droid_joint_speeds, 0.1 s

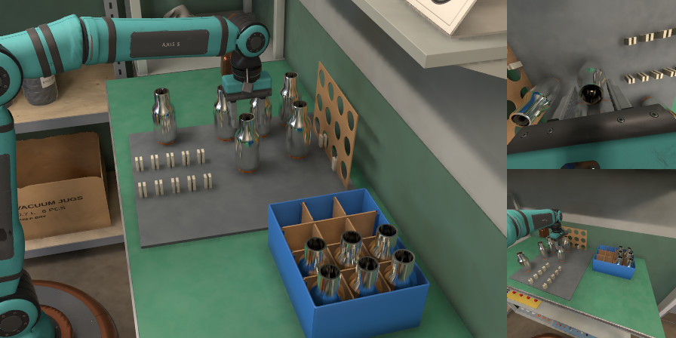R joints -14 5 95 0 80 -77, 690 155 154, 0 0 -100, -100 -1 0, 54. Base. Camera 389 -1082 937, 20 78 -59, 97 -25 0

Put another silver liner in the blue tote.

[0.00, 0.01, -0.01, 0.00, 0.01, 0.00, 0.73, 0.000, 0.000, 0.00]
